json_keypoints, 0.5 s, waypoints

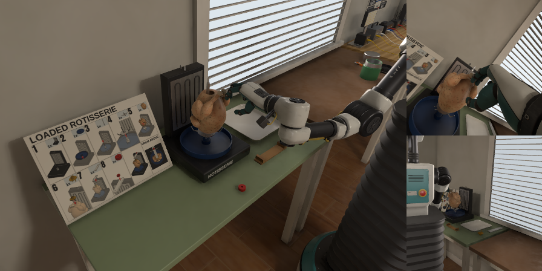R 579 -379 1113, 22 -68 -70, 21 -66 72, 40, tips 15 19 124, 24 74 125, 6 74 126, -10 40 66, -22 39 60. Base. Camera 1029 346 1609, -34 -73 -60, -91 42 1
{"arm": {"points": [552.8, -297.6, 1196.7, 572.8, -359.4, 1091.4, 585.6, -399.3, 1134.4], "thumb": [15.1, 19.3, 124.1], "index": [23.5, 74.1, 125.4], "middle": [5.9, 74.5, 125.5], "ring": [-10.2, 40.0, 65.9], "little": [-21.5, 38.8, 59.8]}, "base": [0.0, 0.0, 0.000]}

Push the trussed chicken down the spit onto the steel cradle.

{"arm": {"points": [547.1, -280.7, 1090.5, 571.8, -358.3, 997.4, 582.5, -390.8, 1046.7], "thumb": [15.0, 19.4, 124.1], "index": [24.4, 74.7, 125.4], "middle": [5.9, 74.6, 125.6], "ring": [-10.3, 40.8, 66.3], "little": [-21.3, 38.8, 60.0]}, "base": [-0.1, -0.1, 0.000]}
